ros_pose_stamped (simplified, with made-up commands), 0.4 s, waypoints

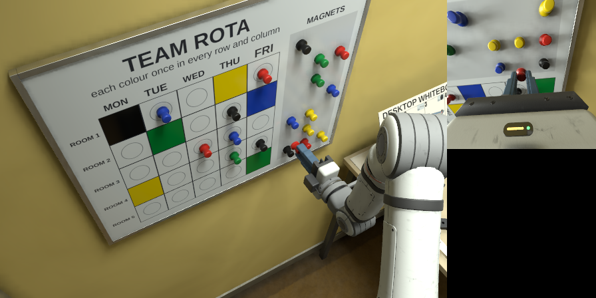R 646 -15 1047, 94 33 -1, -1 1 -100, 19. Camera 19 246 1880, 63 -5 -78, -13 -99 -4
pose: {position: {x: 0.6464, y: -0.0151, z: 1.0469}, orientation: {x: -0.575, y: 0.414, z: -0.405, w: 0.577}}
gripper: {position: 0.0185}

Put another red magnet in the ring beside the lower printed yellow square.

pose: {position: {x: 0.6432, y: -0.0096, z: 1.0473}, orientation: {x: -0.575, y: 0.414, z: -0.405, w: 0.578}}
gripper: {position: 0.0000}
